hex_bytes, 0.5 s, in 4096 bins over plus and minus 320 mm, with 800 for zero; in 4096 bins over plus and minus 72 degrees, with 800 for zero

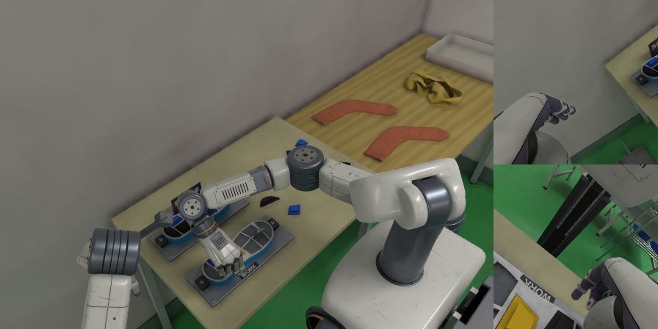R -77 950 597, 4 100 -4, 73 -5 -68, 28, tips 14 14 125, 15 71 126, 6 43 74, -10 41 65, -22 39 59. L -283 698 434, 0 100 0, 69 0 -72, 96, tips 15 12 123, 21 -106 124, 4 -106 125, -13 -107 122, -28 -104 102. Camera 1010, -2 68 73, 100 4 0

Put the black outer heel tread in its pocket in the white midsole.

8007FE80B800800800E0A8058367F48008008008008008008007FD808800800800800800800800800800000800800800800800800800800800800800800800800800
